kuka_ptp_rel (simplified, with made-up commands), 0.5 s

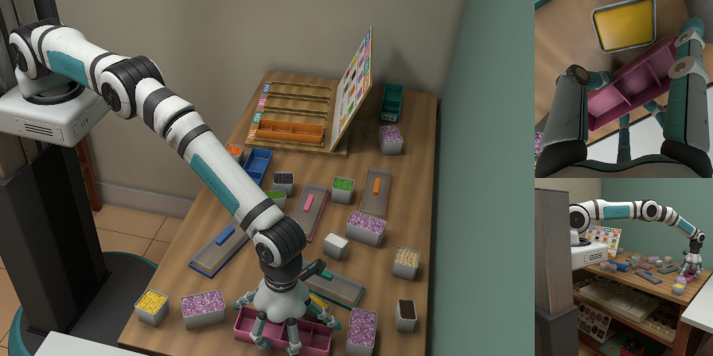R joints 26 76 39 2 62 61, 736 -320 32, 5 0 -100, 5 -100 0, 62, tips 0 -38 146, 102 -33 138, 23 32 146, -22 32 146, -104 -33 137. Torso joints 770. Base. Camera 884 -945 954, -22 74 -64, 95 30 2

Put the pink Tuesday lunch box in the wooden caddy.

PTP_REL {A1 -0.34, A2 -4.18, A3 1.60, A4 -1.10, A5 2.71, A6 -1.83}
GRIP(47.8)
SET_little({little_x 1.0, little_y 0.4, little_z 1.0})
